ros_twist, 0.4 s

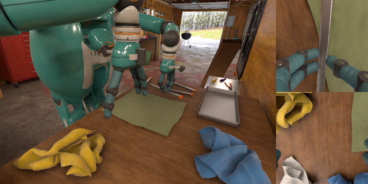R 453 -229 959, 0 0 -100, 0 100 0, 126, tips 0 -75 146, 12 74 147, -12 74 147. L 420 137 856, 0 -1 -100, -22 -97 1, 9, tips 0 14 145, 12 -11 147, -12 -12 146. Base. Camera 655 -511 1138, -47 78 -41, 85 53 3

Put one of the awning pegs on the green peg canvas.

right_twist: {linear: {x: 0.000, y: 0.000, z: 0.000}, angular: {x: 0.00, y: 0.00, z: 0.00}}
right_gripper: {position: 0.126}
right_thumb: {thumb_x: 0.000, thumb_y: 0.000, thumb_z: 0.000}
right_index: {index_x: 0.000, index_y: 0.000, index_z: 0.000}
right_middle: {middle_x: 0.000, middle_y: 0.000, middle_z: 0.000}
left_twist: {linear: {x: 0.020, y: -0.054, z: 0.010}, angular: {x: 0.00, y: 0.00, z: -0.63}}
left_gripper: {position: 0.000}
left_thumb: {thumb_x: 0.000, thumb_y: 0.000, thumb_z: 0.000}
left_index: {index_x: 0.000, index_y: 0.000, index_z: 0.000}
left_middle: {middle_x: 0.000, middle_y: 0.000, middle_z: 0.000}
cmd_vel: {linear: {x: 0.000, y: 0.000}, angular: {z: 0.000}}
